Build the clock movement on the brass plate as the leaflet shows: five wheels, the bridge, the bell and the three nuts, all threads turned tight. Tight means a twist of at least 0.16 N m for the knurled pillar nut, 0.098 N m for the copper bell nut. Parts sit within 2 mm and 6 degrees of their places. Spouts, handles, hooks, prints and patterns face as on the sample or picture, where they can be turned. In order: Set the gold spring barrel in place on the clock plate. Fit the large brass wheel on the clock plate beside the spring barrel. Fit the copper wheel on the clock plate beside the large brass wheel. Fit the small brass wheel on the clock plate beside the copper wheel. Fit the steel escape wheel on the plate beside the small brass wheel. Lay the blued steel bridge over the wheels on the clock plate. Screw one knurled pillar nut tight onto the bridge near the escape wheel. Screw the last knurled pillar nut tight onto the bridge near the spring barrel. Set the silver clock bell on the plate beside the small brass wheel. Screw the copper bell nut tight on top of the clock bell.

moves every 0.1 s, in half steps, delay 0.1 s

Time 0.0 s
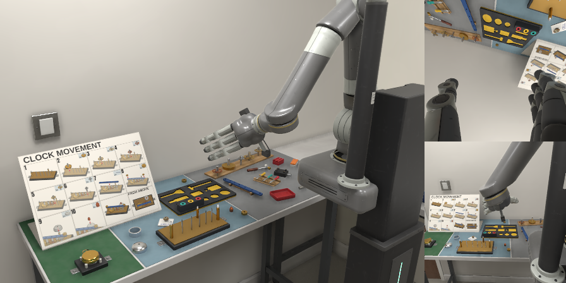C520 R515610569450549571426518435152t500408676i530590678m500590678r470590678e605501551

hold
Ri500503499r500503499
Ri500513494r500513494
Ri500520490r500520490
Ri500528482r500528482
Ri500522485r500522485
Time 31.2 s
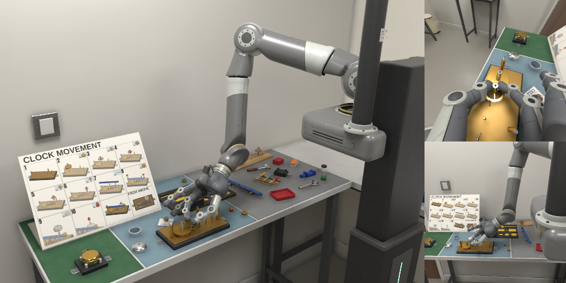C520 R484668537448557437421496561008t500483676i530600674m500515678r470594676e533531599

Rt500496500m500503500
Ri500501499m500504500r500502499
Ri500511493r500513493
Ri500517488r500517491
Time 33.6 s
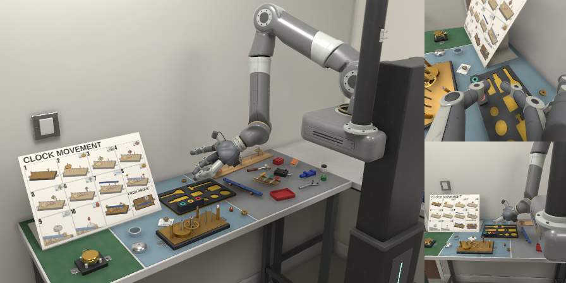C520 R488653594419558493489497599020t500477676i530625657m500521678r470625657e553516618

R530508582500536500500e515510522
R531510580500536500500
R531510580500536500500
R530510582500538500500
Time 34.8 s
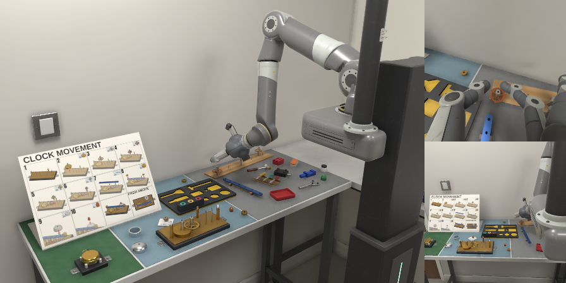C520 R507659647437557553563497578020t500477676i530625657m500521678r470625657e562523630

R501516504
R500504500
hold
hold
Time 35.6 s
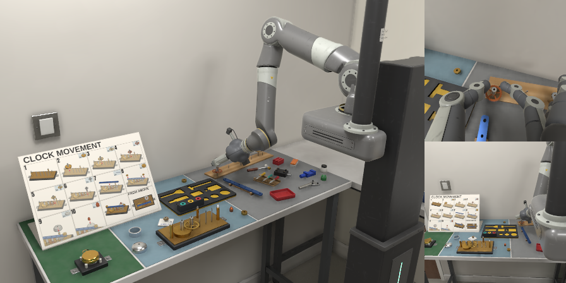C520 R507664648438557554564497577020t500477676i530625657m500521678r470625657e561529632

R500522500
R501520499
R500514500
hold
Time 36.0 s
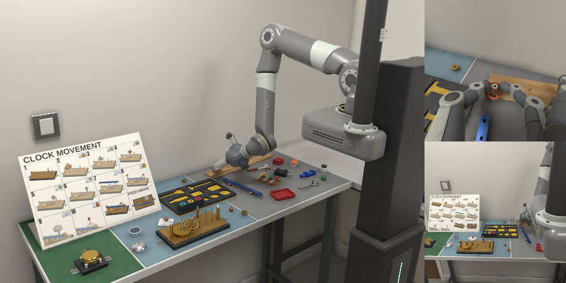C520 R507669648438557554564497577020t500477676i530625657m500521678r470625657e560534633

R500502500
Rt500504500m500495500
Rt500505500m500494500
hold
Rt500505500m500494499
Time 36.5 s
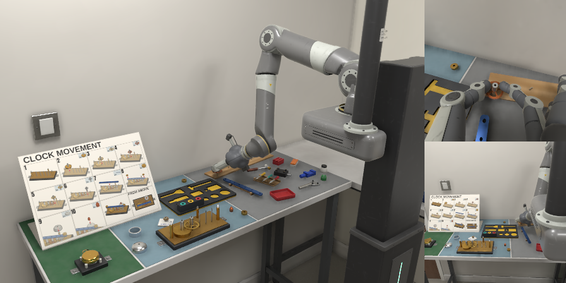C520 R507670648438557554564497577017t500479676i530625657m500519679r470625657e560535633

Rt500505500m500494499
Rt500502499m500496498
Rt500505498i500496504m500490496r500498502
Rt500509496i500493506m500484493r500494505
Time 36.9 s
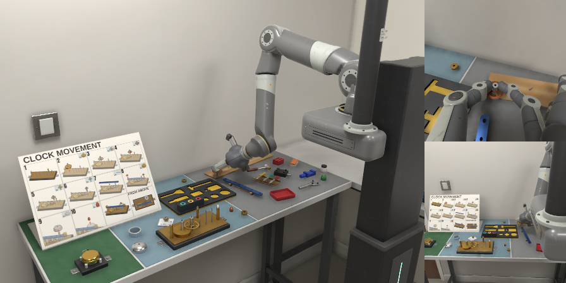C520 R507670648438557554564497577009t500483676i530625657m500515679r470625657e560535633

Rt500511495i500493506m500482492r500492507
Rt500512495i500492506r500492507
Ri500492506m500483493r500492506
Ri500492506r500492506
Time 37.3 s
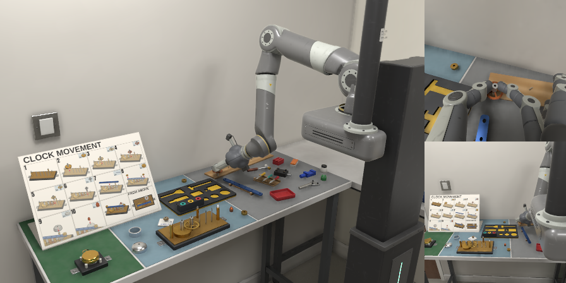C520 R507670648438557554564497577006t500483675i530618663m500513678r470618663e560535633

Ri500492505r500492505
R500496500t500506498i500492505m500490497r500492505
R500484500t500505498i500492505m500493497
R501468499i500492505r500494503
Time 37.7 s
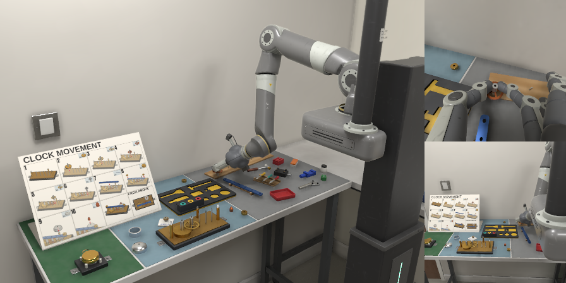C520 R507670648438557554564497577006t500483675i530608670m500513678r470608670e560535633

R497448491i500494503m500492497e502446482
R494436479500496500500i500497501r500496502e501434472
R482446451500488500500i500498500m500491497r500495502e497448473
R474464426500480500500t500506498i500497501m500490496r500495502
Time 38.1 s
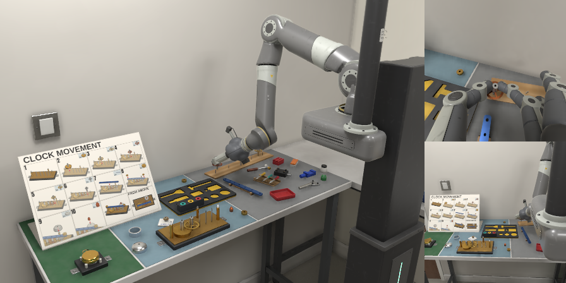C520 R507660646438557553563497577007t500483676i530600674m500514678r470602673e561524630

R469478411500476500500t500507497i500496502m500488495r500495502
R469482408500476500500t500508497i500496502m500486495r500496502
R468482407500476500500
R468482407500476500500m500487495
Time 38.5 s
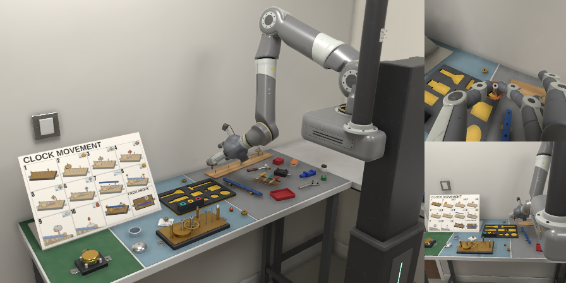C520 R500654627430558542550497587007t500483675i530596675m500513678r470597675e558519625

R468482407500474500500e474488464
R469482406500474500500t500505498m500493497
R474484404500476500500r500501500
R479486404499476501500i500501499r500502499
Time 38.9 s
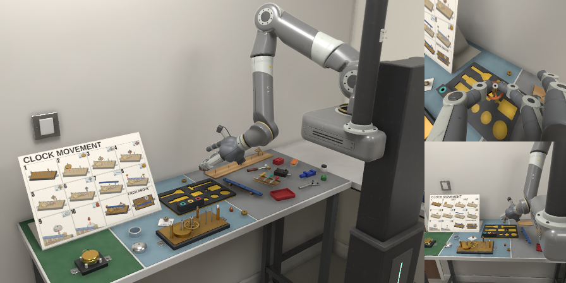C520 R493650606423558529533496594007t500483676i530595676m500513678r470595676e553516617

R488492402499476501500i500502499m500492497
R495496401500474500500m500491497
R499500400500474500500i500500501r500499500e473508468
R502500400500476500500e470510465
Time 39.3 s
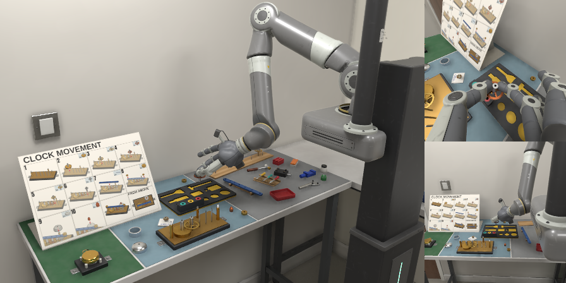C520 R490648584419557514515497599007t500483676i530597675m500514678r470596675e548516611

R503500401500476500500i500498501e471512466
R503502401499476501500e473512468
R503502401499476501500
R502502402500476500500
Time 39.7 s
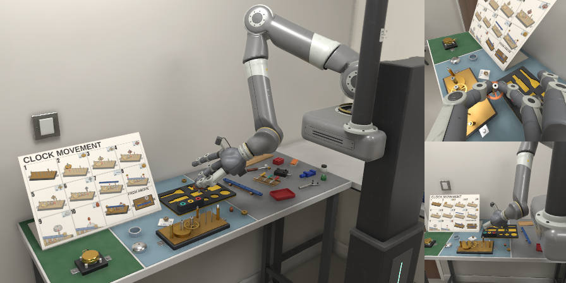C520 R490648565418557501499496600007t500483676i530595676m500514678r470595676e541519603

R502502414500478500500
R502506432499482499500
R501514460499488499500t500506498m500490496r500499501
R500520486
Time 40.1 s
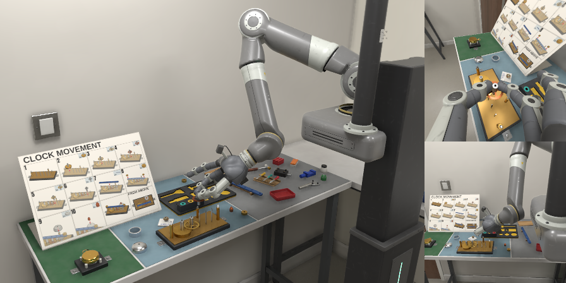C520 R491649544419557488482496598007t500483676i530595676m500514678r470595676e536521596

R500514497t500507498m500489496
hold
hold
R501500501t500507497i500499500
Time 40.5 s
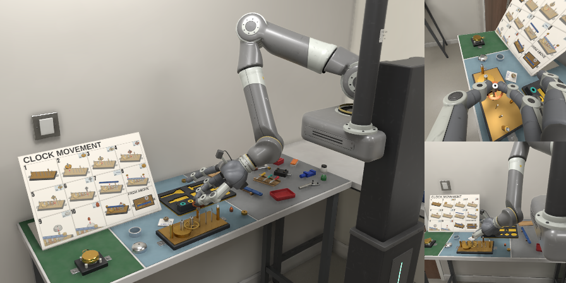C520 R491652541420557484479497598007t500483676i530595676m500513678r470594677e535524596

hold
hold
R501500501
Rt500505498m500492497
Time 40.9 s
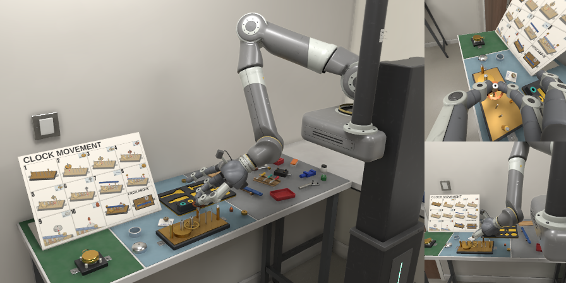C520 R491652541420557484479497598007t500483676i530594676m500513678r470594677e535525596

Ri500502499r500502499
Ri500503499
Rr500503499
R500502500
R500506500503500500500e493504487
R499510499
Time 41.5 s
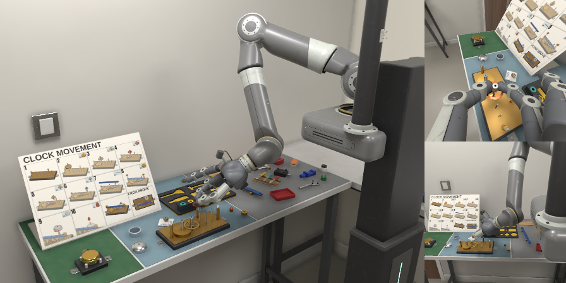C520 R491652541420557485479497598007t500483676i530597675m500514678r470597675e535525596

R500512497
R501514501
R501516501
R500524500
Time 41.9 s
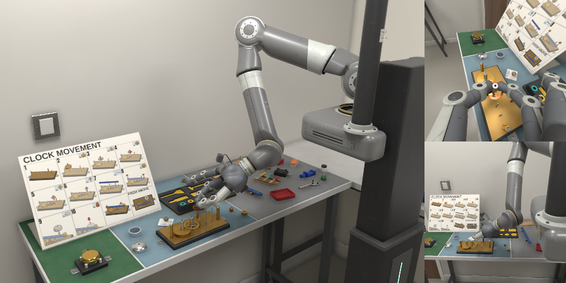C520 R491655541420558485479496598007t500483676i530597675m500514678r470597676e533527595

R501538499
R500544500
R500542500
R501532501
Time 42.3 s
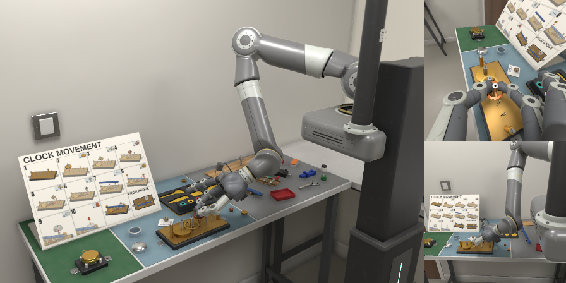C520 R491663541420558485479496598007t500483676i530597675m500514678r470597676e531536595

R501522501
R500512500e495508491
Re496500490
R500500500501500499500
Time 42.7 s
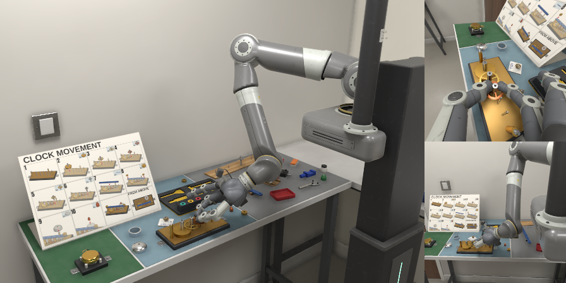C520 R491668541420557485479496598007t500483676i530597675m500514678r470597676e530541595

hold
hold
Rt500503499m500496499
Rt500499500m500499500
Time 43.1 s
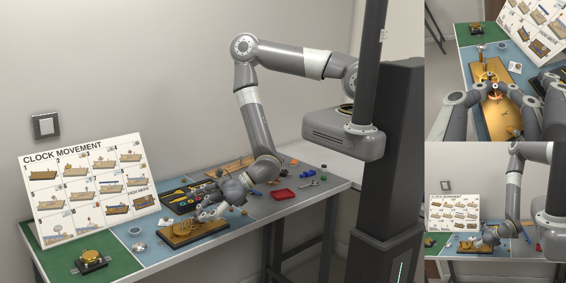C520 R491668541420558485479495598007t500483676i530597675m500514678r470597676e529540594

Rt500498500m500501500
Rt500497500m500503500
Rt500496500m500504500
hold
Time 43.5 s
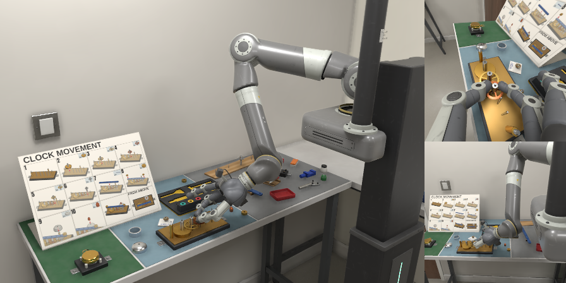C520 R491668541420558485479495598012t500481676i530597675m500516679r470597676e529540594

Rt500498500i500509495m500504500r500509495
Ri500516490r500516490
Ri500516490r500516490
Ri500515490r500516489
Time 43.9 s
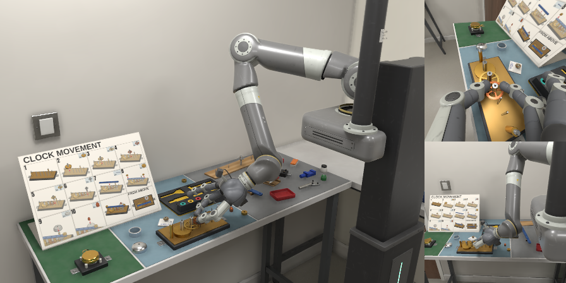C520 R491668541420558485479495598018t500478676i530607670m500520679r470607670e529540594

R500492500i500510493r500513490
R500476500i500508494r500510492
R500458508500502500500t500499500i500507495r500506495
R499446523500506500500
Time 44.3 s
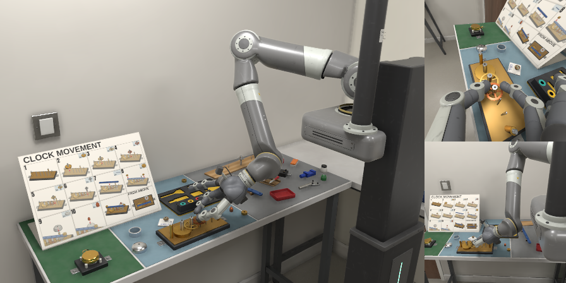C520 R491664541420558486479495598018t500478676i530619661m500520679r470622659e530538595

R497450547500512500500i500504497
R495468576500520500500r500501499
R492484597500526500500e527474538
R491488604500528500500e527478535
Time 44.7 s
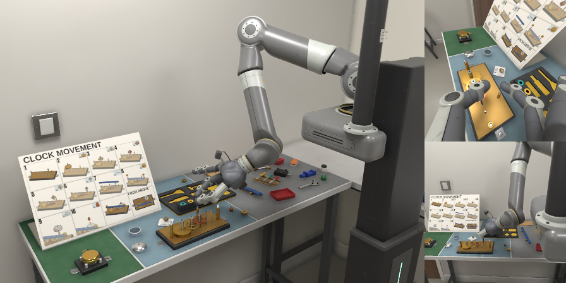C520 R490656554419558495491495599019t500477676i530624657m500520679r470624657e535527600

R492486606500528500500e530476535
R494486604500528500500e530476532
R495488603500528500500e529476528
R502490602500526500500e529480528
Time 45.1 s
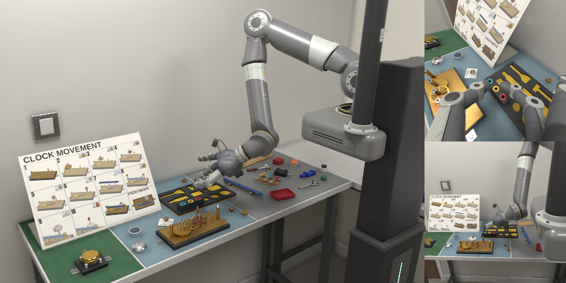C520 R489653578420559512512496599019t500477676i530625657m500520679r470625657e542522607

R514492597500526500500e527484526
R528498589500530500500
R537500583500532500500
R545502584501532499500
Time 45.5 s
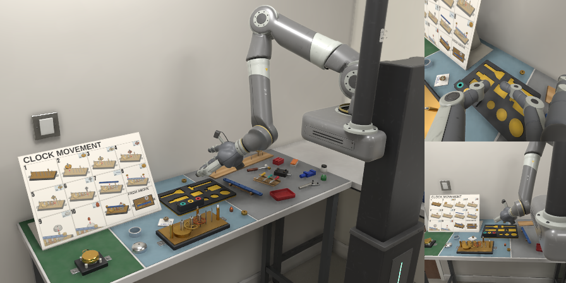C520 R492652596423559526530496595019t500477676i530625657m500520679r470625657e548518613

R552504588501532499500
R556506590500532500500
R556506590500530500500e526500528
R555506591500530500500
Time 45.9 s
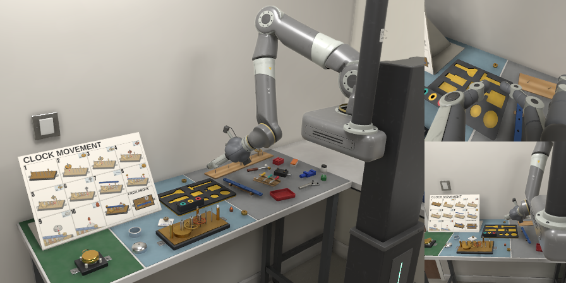C520 R504653619433559545554496584019t500477676i530625657m500520679r470625657e554519621

R553504590500532500500
R554504590500532497500
R553504590499532499500
R555504588500532500500
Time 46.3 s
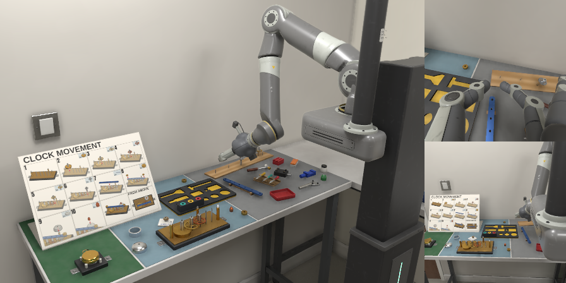C520 R516654639446560559572496569019t500477676i530625657m500520679r470625657e561518626

R553506590501530499500
R553506590500530500500
R553504590500532500500
R553504590499532499500
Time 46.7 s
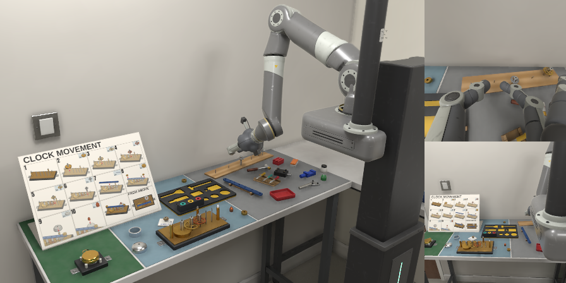C520 R529655659461560570586497551019t500477676i530625657m500520679r470625657e568518631

R552504591499532499500
R552504591500532500500
R552504591500530500500
R553504592499530499500
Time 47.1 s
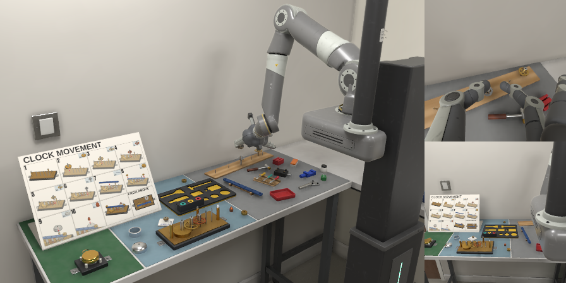C520 R541656679479561577596497529019t500477676i530625657m500520679r470625657e573517635

R553504590499530499500
R552504588500530500500
R544504579500528500500
R536504565499524499500
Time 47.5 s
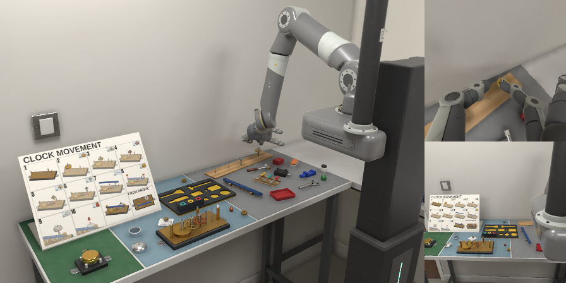C520 R552657699496561579600497507019t500477676i530625657m500520679r470625657e577518638

R527508543499516499500
R513520520
R504520507
R500510500
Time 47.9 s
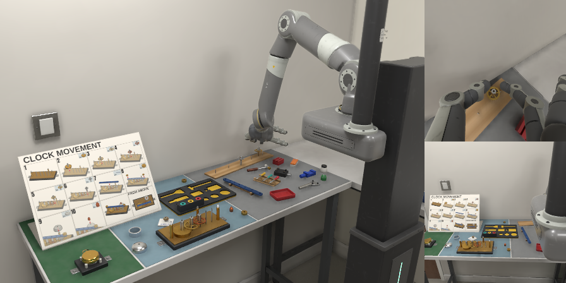C520 R557661707504562578600497497019t500477676i530625657m500520679r470625657e578522639

hold
hold
R500500500
R500506500
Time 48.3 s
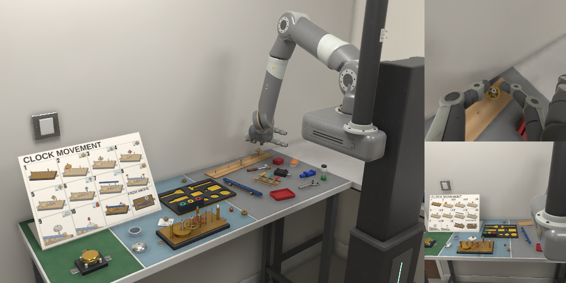C520 R557661707504562579600496497019t500477676i530625657m500520679r470625657e577523640

R500516500
R500522500
R500526500
R500524500
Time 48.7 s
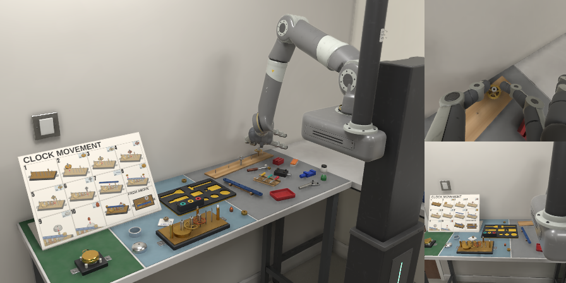C520 R557665707504562579600496497019t500477676i530625657m500520679r470625657e577526641

R500522500
R500516500
R500510500
R500504500
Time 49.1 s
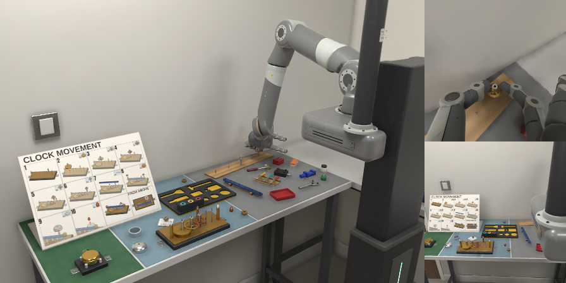C520 R557669707504562578600496497019t500477676i530625657m500520679r470625657e576530642

hold
Rt500504500m500495500
Rt500505500m500494500
Rt500505500m500494500
Rt500505500m500493499
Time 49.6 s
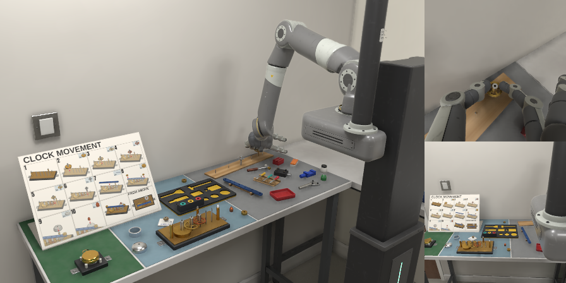C520 R557669707504562579600496497014t500480676i530625657m500517679r470625657e576531642

Rt500505500m500493499
Rt500503499m500494498r500499501
Rt500507497i500497503m500488495r500494505
Rt500511495i500493506m500482491r500493506
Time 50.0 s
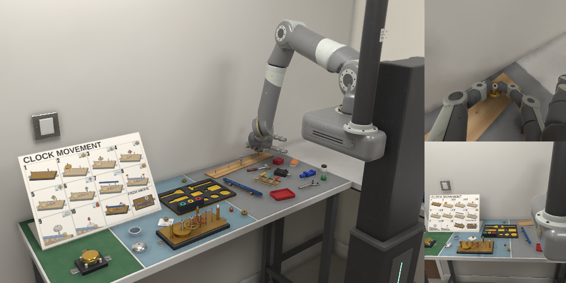C520 R557669707504562579600496497008t500482677i530625657m500514679r470625657e576531642

Rt500511495i500492506r500492506
Rt500512495i500492506m500481492r500492506
Ri500492506m500482492r500492506
Ri500492505r500492505
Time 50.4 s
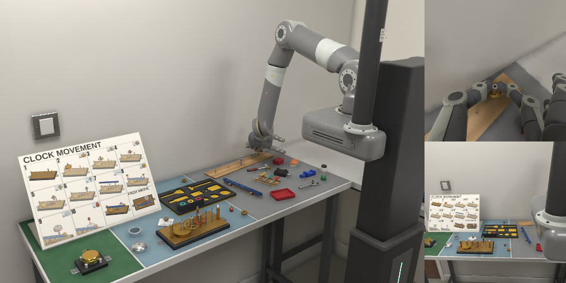C520 R557669707504562578600496497006t500483676i530617663m500513678r470617663e576531642

Ri500492505r500492505
Ri500492505r500492505
Ri500492505r500492505
R500498500i500492505r500492505
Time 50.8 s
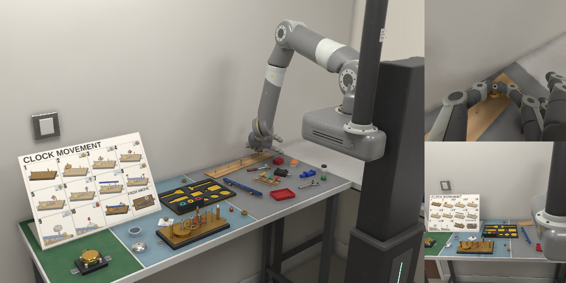C520 R557669707504562578600496497006t500483676i530607670m500513678r470607670e576531642

Ri500492504r500491504
R500498497
Ri500496502r500495502
R500500500i500496502
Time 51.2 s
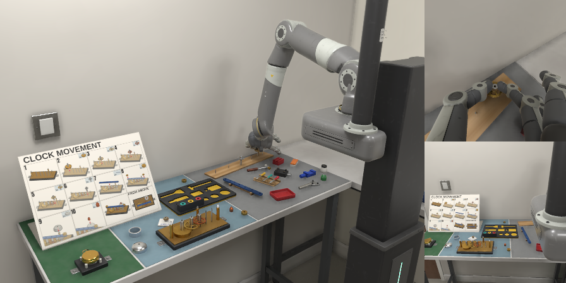C520 R557669707504562578600496497006t500483676i530598675m500513678r470597675e576530642

hold
R500492500
R500474500
R499456496
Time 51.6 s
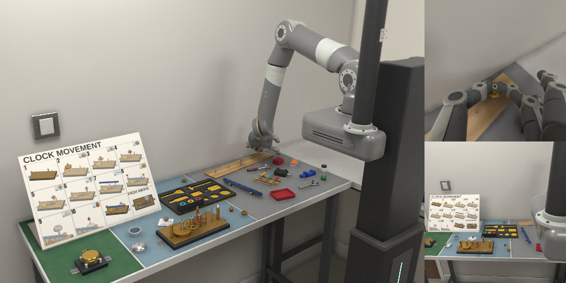C520 R557668707504562579600496497006t500483676i530595676m500513678r470595676e576530642

R495442488
R485446475500496500500
R476466457500486500500
R467482438500476500500
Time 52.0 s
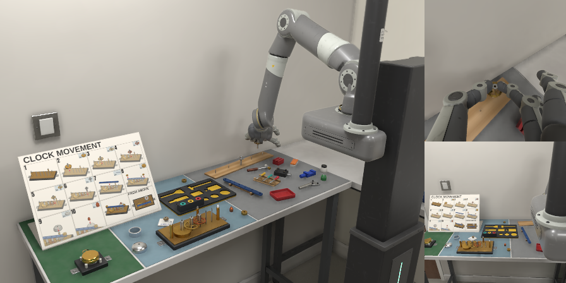C520 R556657704503562579600497499006t500483676i530595677m500513678r470595676e577519638

R457488422503470500500e496484490
R451490412501468501500e493488490
R448490409500468500500e492488488
R447490408500468500500
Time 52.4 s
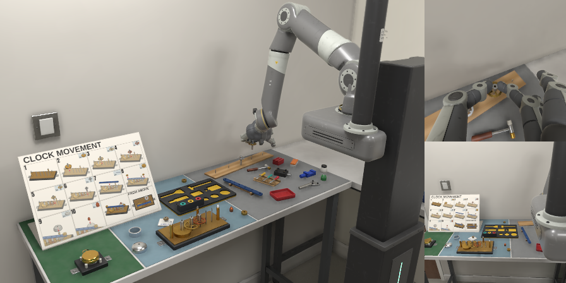C520 R547654688487561578598497519006t500483676i530595677m500513678r470595676e576515635

R449490408500470500500
R448490409500468500500
R449490411500468500500
R448490409500468500500
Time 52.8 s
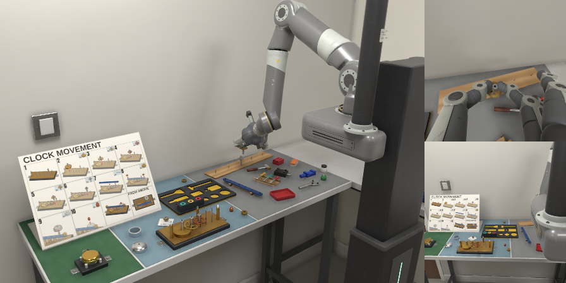C520 R535652668469561573591496542006t500483676i530595677m500513678r470595676e572513631

R448490409500468500500
R448490409499468501500
R449490411499468501500
R449490411500468500500
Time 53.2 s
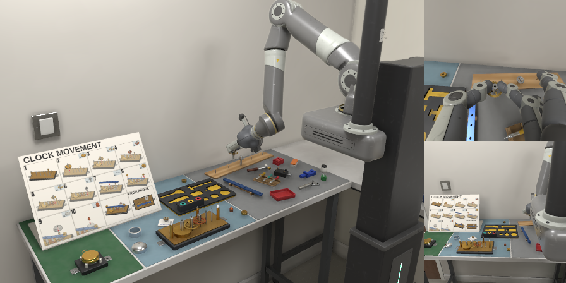C520 R523649647452561563578496563006t500483676i530595677m500513678r470595676e567512627

R448490412500468500500
R447488410500468500500
R447488410499468501500
R448490409499468501500
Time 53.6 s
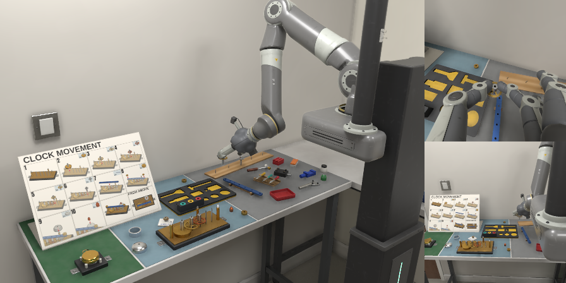C520 R511647627439562550561496579006t500483676i530595677m500513678r470595676e562511622

R449490411500468500500
R448490412500466500500e476490468
R452490413499464501500e480490470
R462492415499468501500e482494475
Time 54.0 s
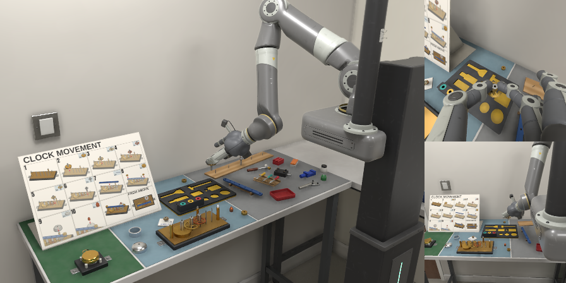C520 R499645607428561533539496592006t500483676i530595677m500513678r470595676e556509616

R473496416500472500500
R485500410500474500500
R498504401499472499500
R508506397499472499500
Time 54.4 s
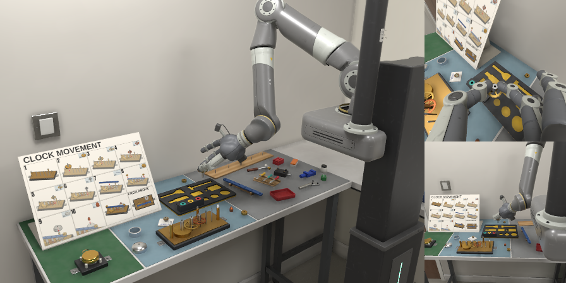C520 R493644587423561517518496598006t500483676i530595677m500513678r470595676e551509610

R511508397499472501500
R512508396499470501500e468522472
R512508396500470500500
R510508406500474500500
